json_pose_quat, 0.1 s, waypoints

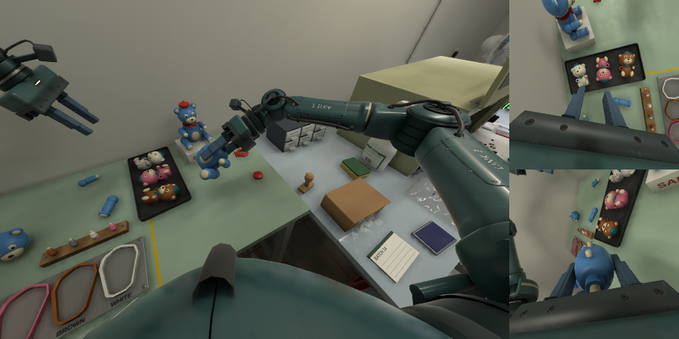R 464 41 157, -22 84 -50, 63 -28 -73, 62. L 560 339 227, 18 -36 -92, -98 1 -19, 33. Base. Camera 110 -14 452, 70 -12 -71, -17 -99 0
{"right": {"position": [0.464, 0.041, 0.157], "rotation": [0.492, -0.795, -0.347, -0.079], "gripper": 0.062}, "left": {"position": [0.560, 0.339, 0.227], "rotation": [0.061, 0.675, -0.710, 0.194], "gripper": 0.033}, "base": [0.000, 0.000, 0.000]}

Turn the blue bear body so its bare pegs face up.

{"right": {"position": [0.471, 0.064, 0.157], "rotation": [0.460, -0.695, -0.518, -0.191], "gripper": 0.052}, "left": {"position": [0.567, 0.417, 0.183], "rotation": [0.069, 0.781, -0.596, 0.174]}, "base": [0.000, 0.000, -0.001]}
